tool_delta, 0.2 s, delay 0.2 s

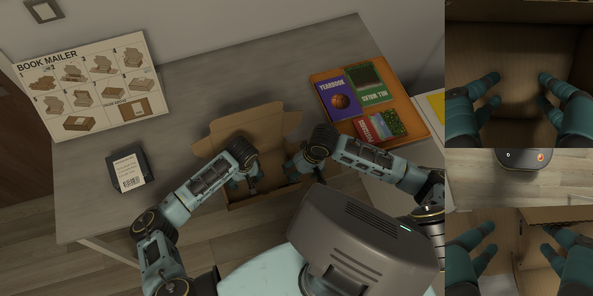R 151 1049 412, -16 99 -1, -94 -15 -30, 61, tips 18 -39 131, 19 38 131, -19 39 131, -19 -39 131. L -24 1079 414, -1 100 4, -95 0 -31, 49, tips 19 33 131, 19 -33 131, -19 -33 131, -19 33 131. Base. Camera 1977, -8 90 44, 100 9 0

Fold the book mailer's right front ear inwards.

R500483498497498500503t500500500i500503500m500500500r500500500 L500500514500498500511t499498501i500488502m500500500r500500500 B500500500
